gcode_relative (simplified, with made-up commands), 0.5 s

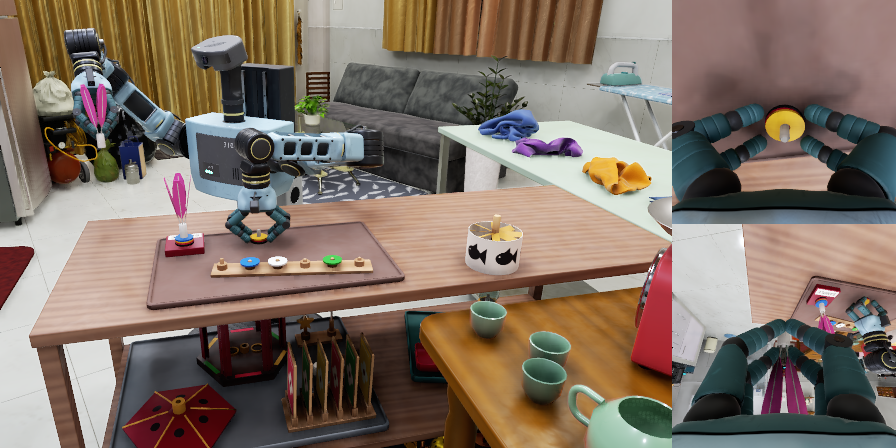R 538 21 1082, 36 50 -79, -82 58 0, 0, tips 19 -5 130, 19 8 130, -19 10 132, -19 -11 132. L 431 364 847, 0 0 -100, 54 -84 0, 35, tips 19 25 110, 19 -25 110, -19 -25 109, -19 25 109. Base. Camera 1309 1039 1332, -81 -44 -37, -48 88 0

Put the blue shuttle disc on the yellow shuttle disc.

T2 G91 G1 X51.9 Y28.4 Z45.1 A0.0 B0.0 C0.0 S34.6
